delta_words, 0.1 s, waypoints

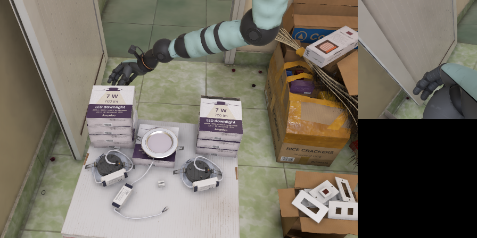R -208 809 833, -61 63 -48, -35 33 88, 59, tips 15 10 125, 24 84 126, 5 84 125, -14 84 122, -36 85 110. Base. Camera 1426, 2 76 64, 100 -2 0

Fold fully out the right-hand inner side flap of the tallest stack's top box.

R left 7 down 7 near 2 tipnear 1 ccw 1 open 15t500492500i501508500m500508500r499508500l499506499 B500500500
